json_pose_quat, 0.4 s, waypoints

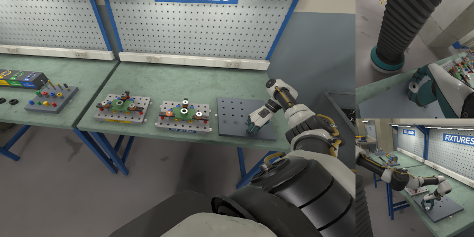R 248 -607 897, 0 1 -100, 0 100 1, 25, tips 16 28 124, 24 66 125, 7 68 125, -10 41 57, -21 41 52. Base. Head -30 50. Camera 58 -46 1535, 56 -32 -77, -50 -87 0
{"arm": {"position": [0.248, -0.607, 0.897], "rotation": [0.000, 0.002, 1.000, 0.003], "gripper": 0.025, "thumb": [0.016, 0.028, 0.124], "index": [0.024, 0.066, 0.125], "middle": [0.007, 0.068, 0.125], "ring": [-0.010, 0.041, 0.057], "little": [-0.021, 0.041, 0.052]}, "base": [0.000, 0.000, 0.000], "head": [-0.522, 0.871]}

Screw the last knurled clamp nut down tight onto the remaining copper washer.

{"arm": {"position": [0.248, -0.605, 0.896], "gripper": 0.010, "thumb": [0.017, 0.042, 0.120], "index": [0.023, 0.060, 0.123], "middle": [0.006, 0.059, 0.122], "ring": [-0.010, 0.044, 0.055], "little": [-0.021, 0.041, 0.051]}}
